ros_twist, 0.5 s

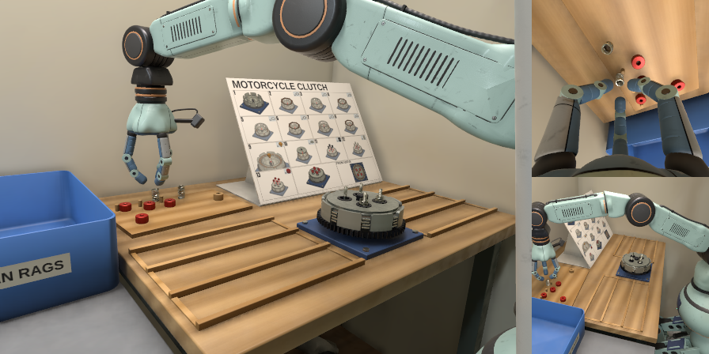R 571 320 63, -1 0 -100, -70 71 1, 25, tips 0 -20 146, 18 10 146, -18 10 147. Base. Camera -197 486 258, 85 -47 -24, -48 -88 4

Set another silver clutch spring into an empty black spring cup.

twist: {linear: {x: 0.003, y: -0.001, z: -0.031}, angular: {x: 0.00, y: 0.00, z: 0.00}}
gripper: {position: 0.025}
thumb: {thumb_x: 0.000, thumb_y: 0.000, thumb_z: 0.000}
index: {index_x: 0.000, index_y: 0.000, index_z: 0.000}
middle: {middle_x: 0.000, middle_y: 0.000, middle_z: 0.000}
cmd_vel: {linear: {x: 0.000, y: 0.000}, angular: {z: 0.000}}
